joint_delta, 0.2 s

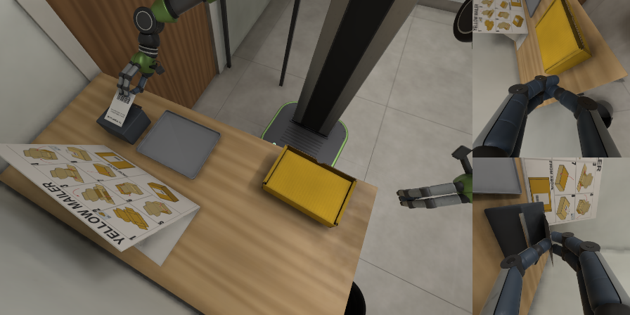R joints 47 15 55 38 -52 -71, 586 -532 117, 97 8 -21, 21 1 98, 0, tips 0 -8 145, 12 6 146, -12 6 147. L joints 30 3 91 15 -106 -68, 489 299 164, 45 -64 -62, -61 28 -74, 0, tips 0 -2 141, 12 3 143, -12 1 143. Torso joints 813. Base. Camera 785 61 670, -32 -26 -91, -54 84 -5

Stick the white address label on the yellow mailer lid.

R485493567472461557501t500504498i500497499m500496498 Lt500479485i500518489m500518489 B500500500
